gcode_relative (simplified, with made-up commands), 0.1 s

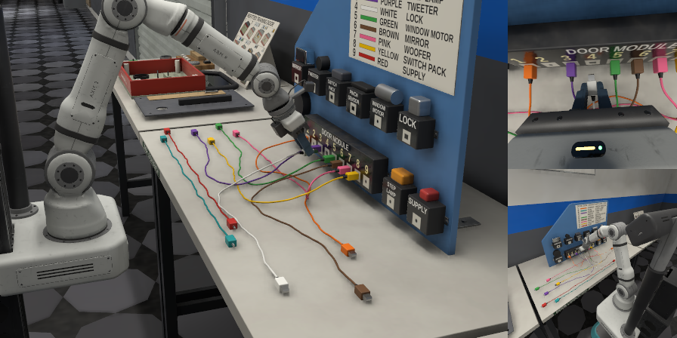R 649 -45 78, 52 2 -86, 4 -100 0, 17. Base. Camera 36 -1516 604, 29 90 -34, 95 -31 -1

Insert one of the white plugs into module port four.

G91 G1 X0.1 Y-0.1 Z-1.4 A0.0 B0.0 C0.0 S0.0
